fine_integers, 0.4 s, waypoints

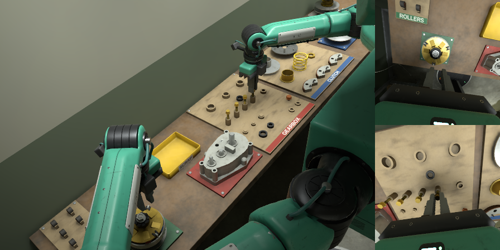R 554 -286 68, -1 1 -100, 0 -100 -1, 12. L 438 359 175, 0 -1 -100, -1 -100 1, 19. Base. Camera -32 628 880, 54 -51 -67, -75 -66 -10
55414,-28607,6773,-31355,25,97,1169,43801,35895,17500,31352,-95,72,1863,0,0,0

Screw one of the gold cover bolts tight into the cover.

55391,-28469,9751,-31352,-107,127,48,43892,35859,17523,31404,-112,68,1863,9,10,0
